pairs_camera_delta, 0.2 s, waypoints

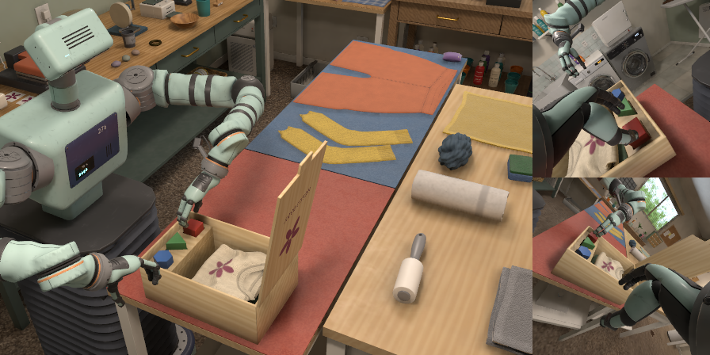R -249 215 1105, 16 73 67, 73 -54 42, 60, tips 12 3 105, 17 76 105, 3 76 105. L -178 87 1356, -21 75 63, 46 -49 74, 43, tips 13 -15 105, 17 -71 105, 4 -70 105. Base. Camera 1004, -3 -81 -58

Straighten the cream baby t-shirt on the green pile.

R: position x=+0 y=+1 z=-1 grip=+1 thumb thumb_x=+0 thumb_y=+0 thumb_z=+0 index index_x=+0 index_y=+0 index_z=+0 middle middle_x=+0 middle_y=+1 middle_z=+0 | L: position x=+0 y=-7 z=-5 rotation rx=-0.3 ry=-0.4 rz=-0.3 thumb thumb_x=+0 thumb_y=+0 thumb_z=+0 index index_x=+0 index_y=+0 index_z=+0 middle middle_x=+0 middle_y=+0 middle_z=+0 | base forward=+0 left=+0 turn_left=+0.0
